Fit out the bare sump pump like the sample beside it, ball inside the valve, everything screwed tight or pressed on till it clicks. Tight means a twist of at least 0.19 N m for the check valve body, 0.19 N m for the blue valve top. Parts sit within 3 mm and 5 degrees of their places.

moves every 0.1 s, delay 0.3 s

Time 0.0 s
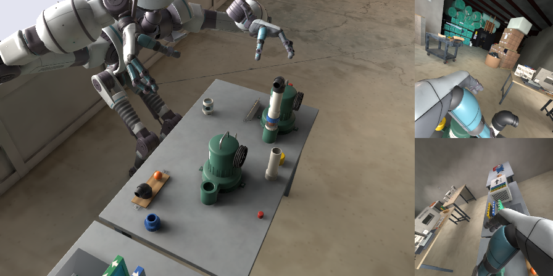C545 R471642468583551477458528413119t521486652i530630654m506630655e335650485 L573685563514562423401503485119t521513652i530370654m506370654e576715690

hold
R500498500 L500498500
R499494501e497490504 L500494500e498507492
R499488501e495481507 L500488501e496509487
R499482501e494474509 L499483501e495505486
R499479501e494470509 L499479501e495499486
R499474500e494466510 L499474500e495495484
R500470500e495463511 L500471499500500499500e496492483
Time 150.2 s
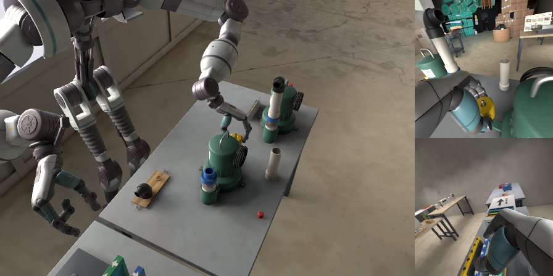C545 R430678361570564469459500409035t521520653i522596655m509555593e296680424 L534758508505593464402498481046t522476653i534410654m509410654e531674629

L500508500
L499506500
L500502500
hold
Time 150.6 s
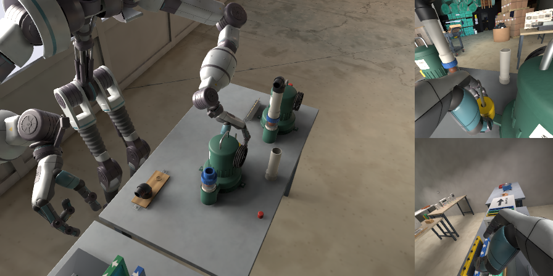C545 R430678361570564469459500409035t521520653i522596655m509555593e296680424 L534767508506593463402499481046t522476653i534410655m509410654e530678627

hold
Lt500492499i500504500m500503500
Lt499500500i500501500m500501500
Lt500501500i500499500m500499500
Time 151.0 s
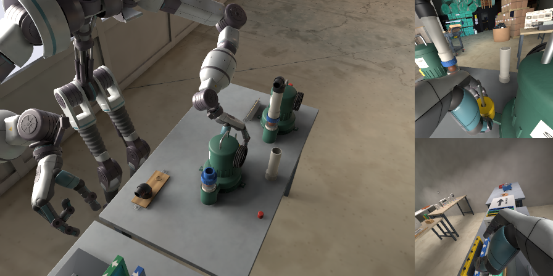C545 R430678361570564469459500409035t521520653i522596655m509555593e296680424 L534768508506593463402499481046t522476653i534410655m509410654e530678627

hold
Lt501500500i500499500m500499500
Lt500501500i500498500m500498500
Lt500505500i500495500m500494500
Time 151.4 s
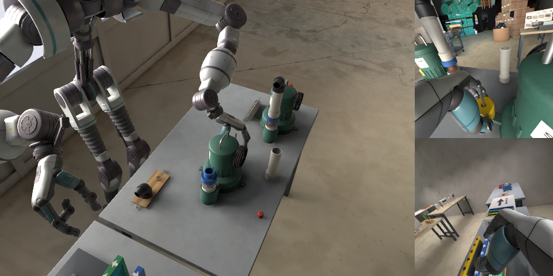C545 R430678361570564469459500409035t521520653i522596655m509555593e296680424 L534768508506593463402499481049t522478654i534408655m509409655e530678627

Lt499506500i500493500m500493500
Lt499503500i499495500
hold
hold
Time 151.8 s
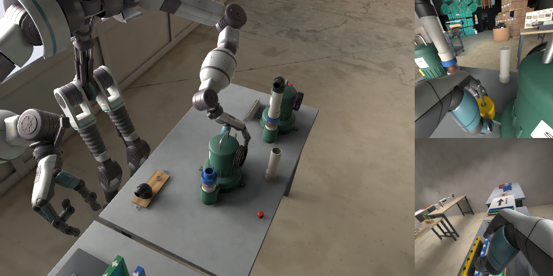C545 R430678361570564469459500409035t521520653i522596655m509555593e296680424 L534768508506593463402499481058t522482654i534404655m509404655e530678627

hold
L500498500t500502500i500497500m500497500
L500494502t500506500i500494500m500494500
L500487504t500506500i500494500m500494500
L499480506499500500500
L500472506498499499500t500499500i500501500m500501500e503486512
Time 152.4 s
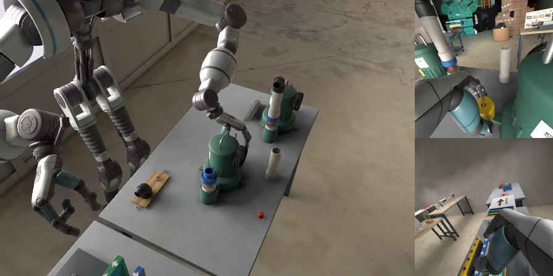C545 R430678361570564469459500409035t521520653i522596655m509555593e296680424 L534767508506593463402499481063t521484654i533400655m509400655e530678628

L502464507497499499500e503482514
L505457504495498498500e502481516
L509454501492497498500e501482517
L513454496490497497500e501484514
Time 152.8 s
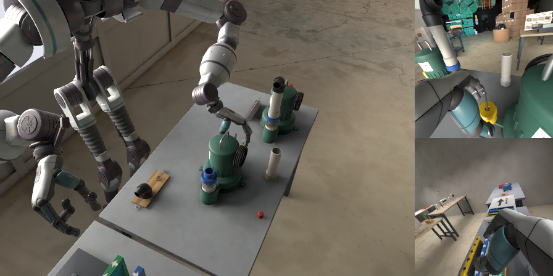C545 R430678361570564469459500409035t521520653i522596655m509555593e296680424 L534758510507592462402499480071t521488654i533396655m509396655e531672632

L519457494489496497500e500486512
L524462489488496497500e500489508
L530471487488496497500e500493505
L533486485488496496500
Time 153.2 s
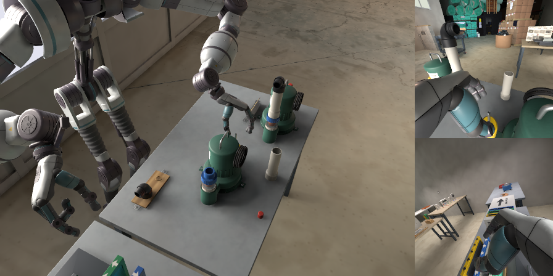C545 R430678361570564469459501409035t521520653i522596655m509555593e296680424 L538740510512587452403500477069t521486654i533397655m509397655e531666639

L536499484488495496500
L534514484488495496500e499512492
L531526486488496496500
L525533489489496497500
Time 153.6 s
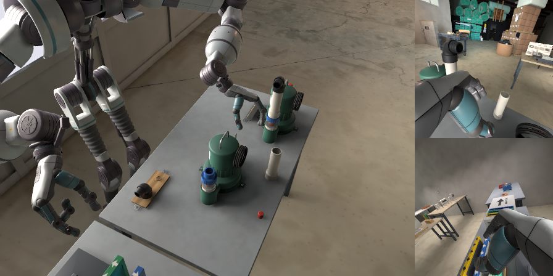C545 R430678361570564469459500409035t521520653i522596655m509555593e296680424 L551729504519577439404501471069t521486654i533397655m509397655e531665639

L518534492491497497500e491530493
L512527494493497497500e489531496
L507519498495498498500e489525499
L503511499e492517501
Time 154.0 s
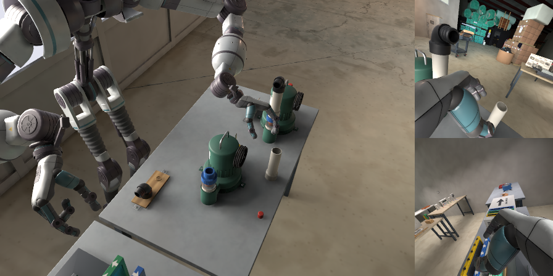C545 R430678361570564469459500409035t521520653i522596655m509555593e296680424 L564739498526566430406500465069t521486654i533397655m509397655e529674636

L501506500e494512501
L500504500e495510501
Le495509502
hold
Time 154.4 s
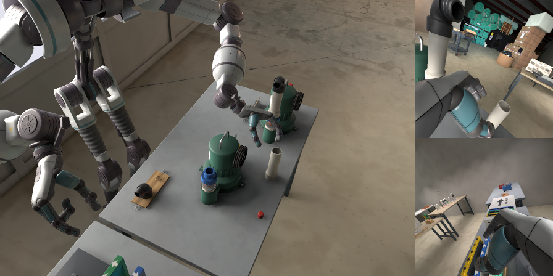C545 R430678361570564469459500409035t521520653i522596655m509555593e296680424 L567745497529561426407500463069t521486654i533397655m509397655e526681636

hold
hold
hold
hold
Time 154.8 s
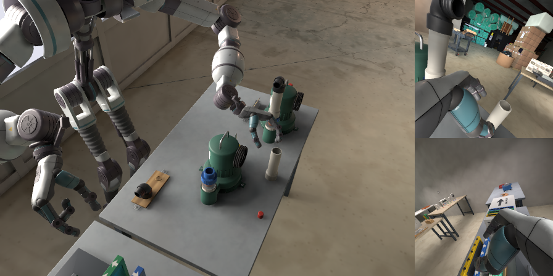C545 R430678361570564469459501409035t521520653i522596655m509555593e296680424 L567746497529561427407500463069t521486654i533397655m509397655e525684636

L502505494499500500500t500497500i500503500m500504500e495511496
L504510488t500496500i500505500m500505500e492520491
L507518480m500505500e493524481
L510521474t500496500i500504500m500503500e492528475
L511521471t500498500i500501500e490530473
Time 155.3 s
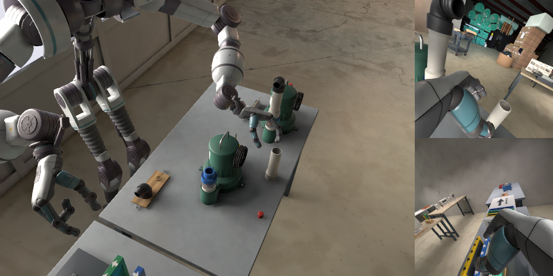C545 R430678361570564469459500409035t521520653i522596655m509555593e296680424 L567747496529561426407499463066t521485654i533399655m509399655e523687635

L509520476t500493499i500504499m500504499e491524475
L506513484499499499500t500499500i500501500m500501500e495513482
L503507491
L501504496t500502500
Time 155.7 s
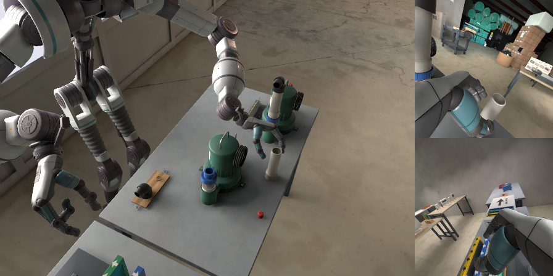C545 R430678361570565469459500409035t521520653i522596655m509555593e297680424 L571755485528561426407499464058t521481654i533403655m509403655e520698625

Lm500499500
hold
hold
Lt500496500i500504500m500504500
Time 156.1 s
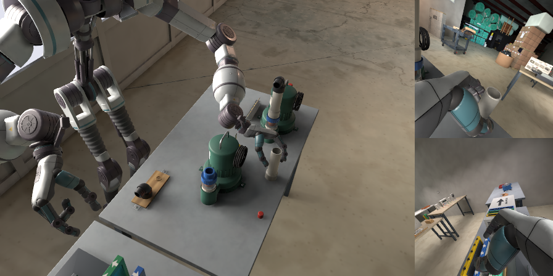C545 R430678361570564469459500409035t521520653i522596655m509555593e296680424 L572758482530560426407500463056t521480653i533404655m509404655e520699622

Lt500493500i500507500m500508500
Lt500490500i500510500m500511500
Lt500489500i500511500m500511500
Lt500490500i500511500m500511500
Lt500503500i500511500m500500499
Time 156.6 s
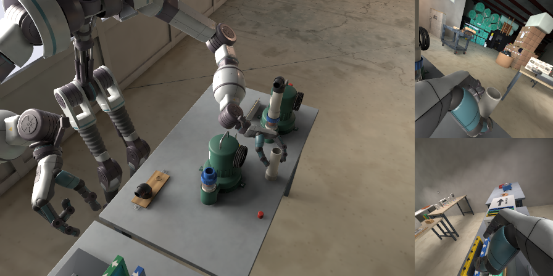C545 R430678361570564469459500409035t521520653i522596655m509555593e296680424 L572758482530560426407500463043t521474653i533410655m509411655e520699622

Lt501484496i499507498m499508497
Lt503465489i498513495m499515493
Lt505451481i497518492m499521491
Lt505454482i498520492
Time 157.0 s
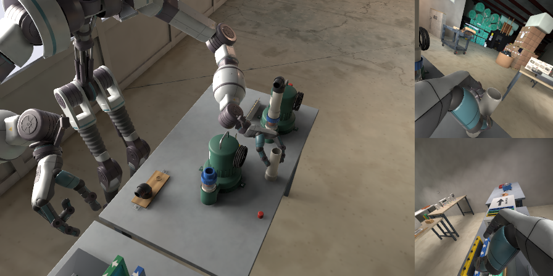C545 R430678361570564469459500409035t521520653i522596655m509555593e296680424 L572758482530560426407500463036t521474654i534419656m509416654e520699622

L500498500t505454482i497522492m499523491
L499494500
L499486499
L497477499500501500500
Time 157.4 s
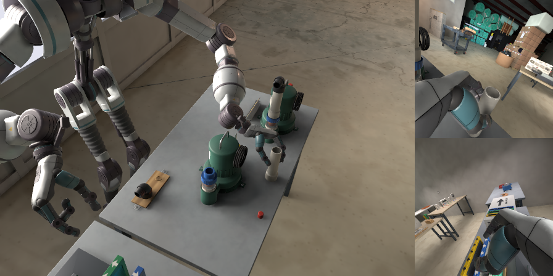C545 R430678361570564469459500409035t521520653i522596655m509555593e296680424 L572758482530560426407500463033t522470653i534417654m509416654e520699622

L495466498e509486505
L493456497500502500500e511482505
L491449496500503500500e511480505
L490446495500503500500e510480505
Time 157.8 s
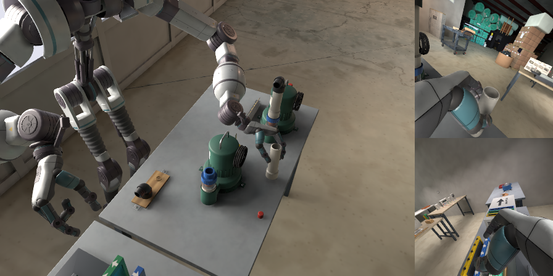C545 R430678361570564469459500409035t521520653i522596655m509555593e296680424 L571750482529560426407500463033t522470653i533417654m509416654e521696623

L488446495500503500500e511481502
L487446494500503500500e511482500
L485447494500503500500e510482498
L483446492500503500500e509483495
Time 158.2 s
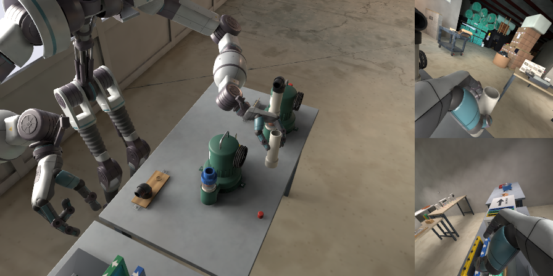C545 R430678361570564469459500409035t521520653i522596655m509555593e296680424 L567728480527560425406500467033t522470653i533417654m509416654e526689625

L480448491500503500500e509485491
L477451489500503501500e509487488
L473454488500503500500e508489484
L470456486500503500500e508491480
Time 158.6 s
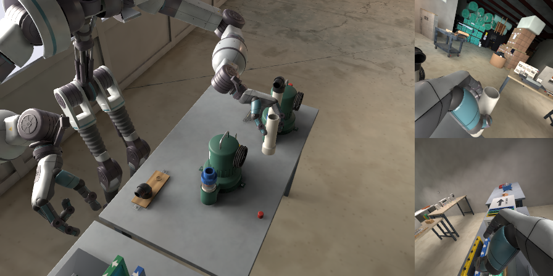C545 R430678361570564469459500409035t521520653i522596655m509555593e297680424 L560707477524560424405500470033t522470653i533417654m509416654e530682624

L466463485500503500500e506495476
L462469483500503500500e505498471
L457479481500503500500e502503467
L454491480500503500500e500508465
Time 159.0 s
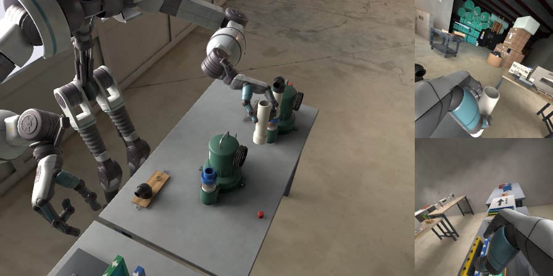C545 R430678361570564469459500409035t521520653i522596655m509555593e297680424 L548689471521560423403500474033t522470653i533417654m509416654e533678616

L454503479500503500500e496513466
L455514480500503500500e493517468
L458524481500503500500e490521472
L462533483e488524478
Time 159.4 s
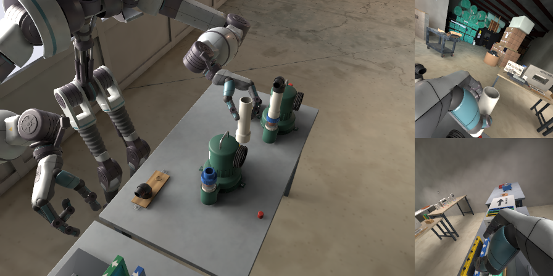C545 R430678361570564469459500409035t521520653i522596655m509555593e297680424 L530684463518560422402500478033t522470653i533417654m509416654e533681602

L467537485500502500500e486524483
L472540488500503500500t504455482i498522493e486523490
L478539491e488520495
L484533494499502501500e490516498
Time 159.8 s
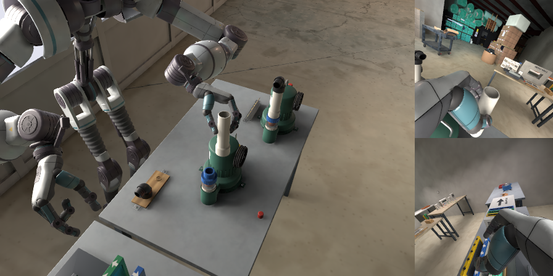C545 R430677361570564469459500409035t521520653i522596655m509555593e297680424 L514696456515560422402500481033t522470653i533417654m509416654e528690592

L490523496e493511499
L495516499
L498506499
L500502500
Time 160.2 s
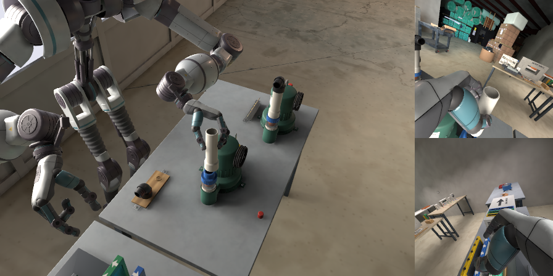C545 R430678361570564469459500409035t521520653i522596655m509555593e297680424 L507710453513560421401500484033t522470653i534417654m509416654e524697591

hold
hold
hold
hold
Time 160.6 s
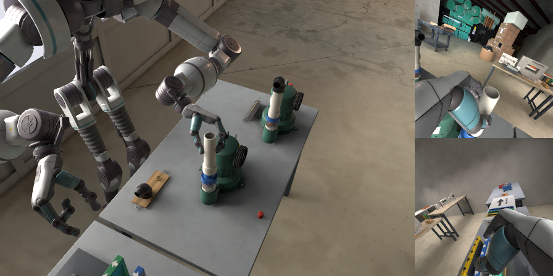C545 R430678361570564469459500409035t521520653i522596655m509555593e296680424 L506712452513560421401499484033t522470653i534417654m509416654e524698591

L500501500503500500500
L500502499505500500500
L499503499507500500500
L499504499507500501500
L500506499505500501500
L500508499
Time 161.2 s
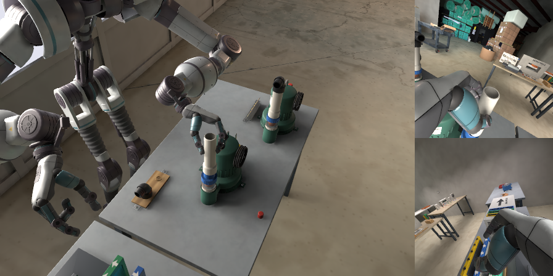C545 R430678361570564469459500409035t521520653i522596655m509555593e296680424 L507712452513563424401500484033t522470653i534417654m509416654e524697589

L500508500e500500501
L500505501
L500502500
hold
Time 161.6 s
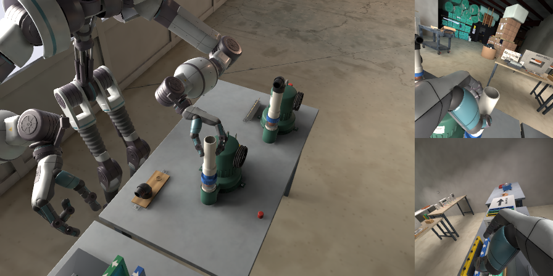C545 R430678361570564469459500409035t521520653i522596655m509555593e296680424 L506716452512568427401500484033t522470653i534417654m509416655e523698587

L500500500
hold
hold
hold
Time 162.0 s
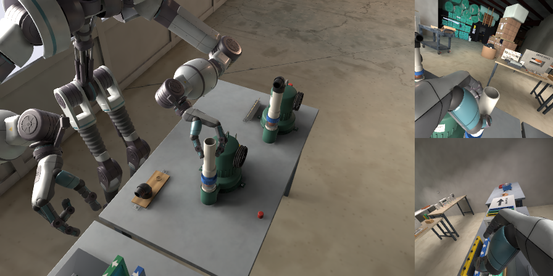C545 R430678361570564469459500409035t521520653i522596655m509555593e296680424 L506717452512568427401500484033t522470653i534417654m509416655e524698588

L500504500t505452480i496524492m499525489
L500508500
L500512500
L500513500
L500514500e498503502
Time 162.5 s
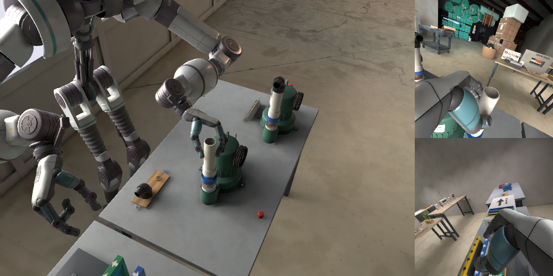C545 R430678361570564469459500409035t521520653i522596655m509555593e296680424 L506718452512568427401500484033t522470653i534417654m510416654e523698588

L499515501e499502502
L500518500501500500500
L500519499
L500518499t503451479i497525491
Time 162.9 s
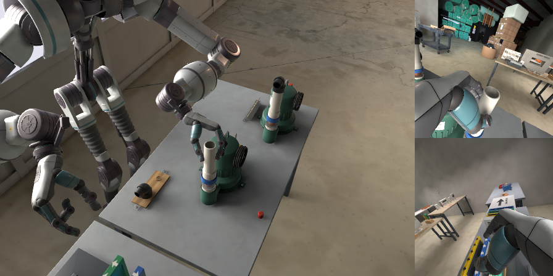C545 R430677361570564469459500409035t521520653i522596655m509555593e296680424 L506721452512567427401501484033t523470653i534417654m511416654e523699589

hold
hold
hold
L501513498
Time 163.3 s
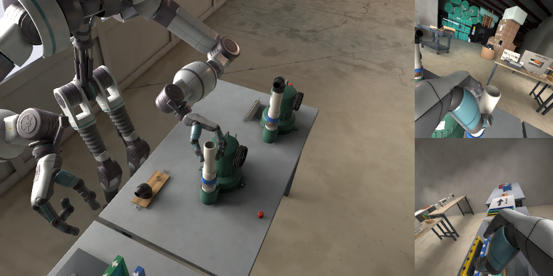C545 R430678362570564469459500409035t521520653i522596655m509555593e296680424 L506722453513566426401502484032t526469653i535417655m512416654e522700590

L501510498
L500505498
L500500498
L500498498
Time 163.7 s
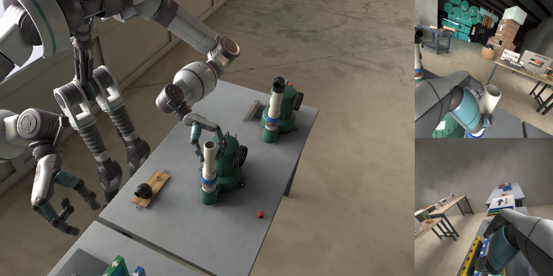C545 R430678362570564469459500409035t521520653i522596655m509555593e296680424 L506722453513567427401502484032t526469653i536417655m512416654e522700589

L500496499
hold
hold
L500497500
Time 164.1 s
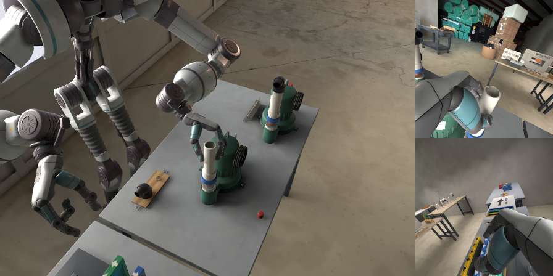C545 R430678361570564469459500409035t521520653i522596655m509555593e297680424 L506721452512568428401501484032t524470653i535417655m511416654e522700589

hold
L500498500t504462487i497519494m498519493
Lt501486497i499506498m499507498
Lt500501500i500499500m501500500
Lm501499500
Li500499500
Lt501499500i500499500m500499500
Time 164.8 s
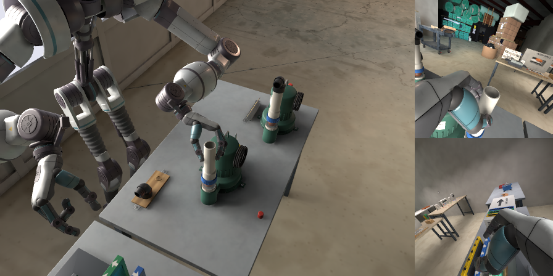C545 R430677361570564469459500409035t521520653i522596655m509555593e297680424 L506721452512568428401500484034t523471653i535417655m510416654e522700588

Lt501501500i500497500m500498500
Lt501505500i500493500m499494500
Lt500508499i499491500m498490499
Lt499505500i499494500m498493500
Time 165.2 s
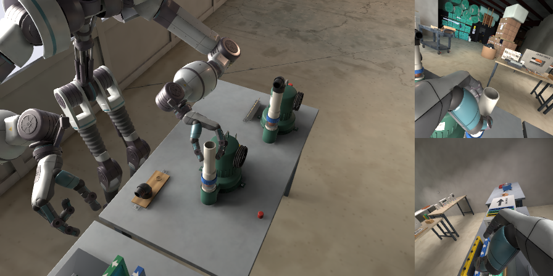C545 R430678361570564469459500409035t521520653i522596655m509555593e296680424 L506720452512568427401501484039t523473653i535415655m511413655e522699588

Lt499501500m499498500
Lm500502500
L500500500t499501500i500498500m500499500
L499497503t499505500i500494500m500495500e503495501
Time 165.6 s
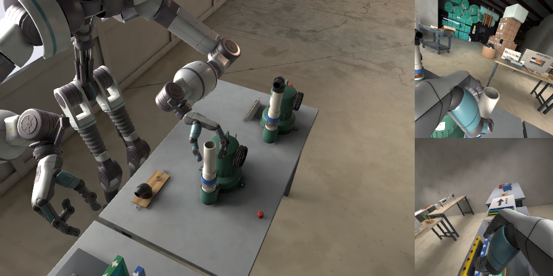C545 R430678361570564469459500409035t521520653i522596655m509555593e296680424 L506720452512568427401501484052t522478653i534407655m509406654e522700588

L499492506t499506500i500494500m500494500
L497486512i500495500
L493482518500501500500t500501500i500499500m500499500
L486480524500503500500t500503500i500497500m500498500e506493516
L480482528500505500500t500504500i500496500m500496500e506493519
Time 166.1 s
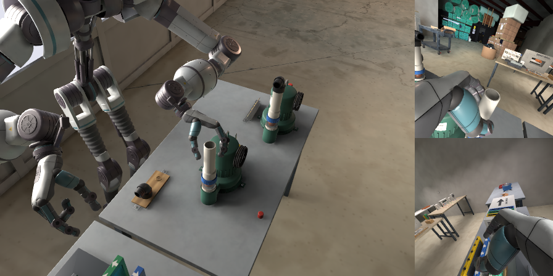C545 R430678361570564469459500409035t521520653i522596655m509555593e296680424 L506718455512568428401501484063t521483653i534401655m509400654e524698590

L470489530500507500500i500497500e503497521
L463497530500508500500t500502500m500498500e499501521
L458505527500509500500e496505519
L456513524500510501500e494509517
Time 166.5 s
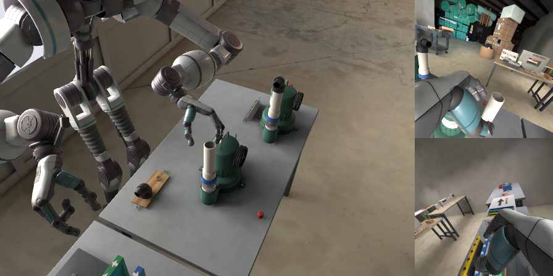C545 R430678361570564469459501409035t521520653i522596655m509555593e296680424 L498711465508568427401501490069t521487653i534397655m509397654e525696597

L455521519500511501500e492513514
L456525514500511501500e490514512
L457528511500511500500e488515509
L456530510500511501500e487516509
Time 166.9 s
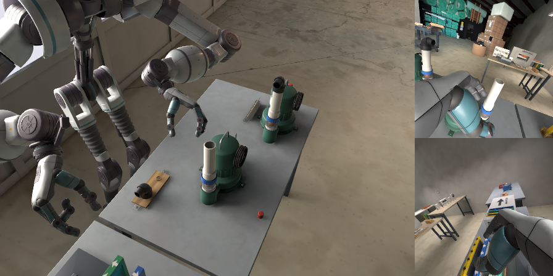C545 R430678361570564469459501409035t521520653i522596655m509555593e296680424 L479715475498567426400500503070t521487653i534397655m509397654e523699604

L457533510499511501500e487516509
L459533508499511501500e488513508
L465536503500511500500e490511506
L473537495500511500500e493508503
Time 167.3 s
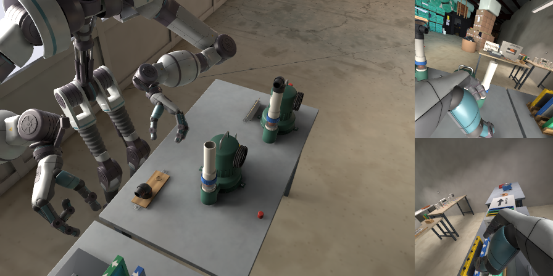C545 R430678361570564469459500409035t521520653i522596655m509555593e297680424 L461726479487567427402500518070t521487653i534397655m509397654e518706607

L484540486500511501500e497504499
L493540478500510501500e500500495
L502535474500509501500e503497492
L506529475500508501500e504496491
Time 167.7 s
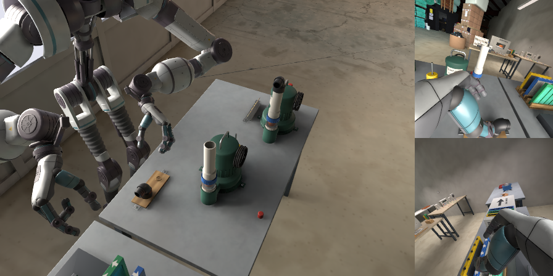C545 R430678361570564469459500409035t521520653i522596655m509555593e297680424 L449742478476567430406500533070t521487653i534397655m509397654e514710608

L507521482500505501500e504497493
L506511488500503500500
L504504494
L503502497
